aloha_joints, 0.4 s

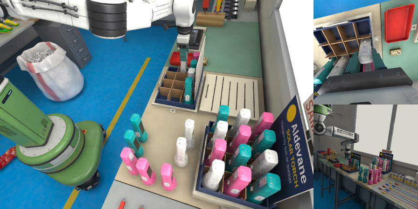R joints 31 84 -106 90 84 -74 83, 907 71 126, 0 0 -100, 37 93 0, 38. Torso joints 512. Base. Camera 786 -618 630, -5 63 -78, 99 -6 -11
[0.533, 1.473, -1.850, 1.574, 1.467, -1.295, 1.444, 0.40, 0.512, 0.000, 0.000, 0.000]

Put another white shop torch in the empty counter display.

[0.533, 1.472, -1.850, 1.575, 1.467, -1.294, 1.444, 0.54, 0.512, 0.000, 0.000, 0.000]
